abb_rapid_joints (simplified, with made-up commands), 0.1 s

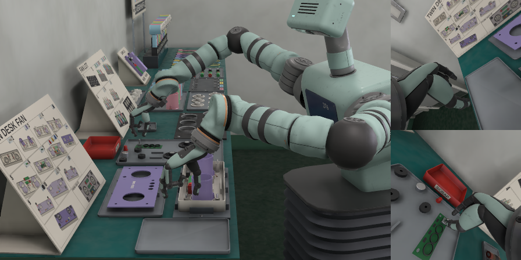R joints 114 96 -124 94 -114 38 -136, 571 -501 51, 0 2 -100, 94 -34 0, 7, tips 13 25 105, 13 54 105, 5 37 62. L joints 89 76 -64 115 90 -87 90, 569 218 132, 0 0 -100, -100 0 0, 36, tips 13 -6 104, 13 -73 105, 5 -36 62. Torso joints 151. Base. Camera 781 1331 618, -21 -93 -29, -98 22 -1
T_ROB_R: MoveAbsJ [114.5,95.7,-124.3,93.8,-114.0,38.2,-135.5], v10, fine, tool0;
T_ROB_R: g_MoveTo 7.4;
T_ROB_R: Set_thumb [12.9,25.3,104.6];
T_ROB_R: Set_index [13.0,53.7,105.2];
T_ROB_R: Set_middle [5.3,36.8,62.4];
T_ROB_L: MoveAbsJ [88.9,75.9,-63.7,115.2,89.7,-87.1,90.0], v10, fine, tool0;
T_ROB_L: g_MoveTo 36.1;
T_ROB_L: Set_thumb [12.9,-6.0,104.2];
T_ROB_L: Set_index [13.1,-72.9,104.9];
T_ROB_L: Set_middle [5.2,-36.4,62.4];
Set_torso [151.4];
Set_base [0.0,0.0,0.0];

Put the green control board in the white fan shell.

T_ROB_R: MoveAbsJ [113.9,95.5,-124.4,92.9,-113.0,36.9,-137.7], v50, fine, tool0;
T_ROB_R: g_MoveTo 7.1;
T_ROB_R: Set_index [12.9,54.1,105.3];
T_ROB_R: Set_middle [5.3,36.9,62.8];
T_ROB_L: g_MoveTo 36.2;
T_ROB_L: Set_thumb [13.0,-5.8,104.2];
T_ROB_L: Set_index [13.2,-73.1,104.9];
T_ROB_L: Set_middle [5.1,-36.6,61.6];
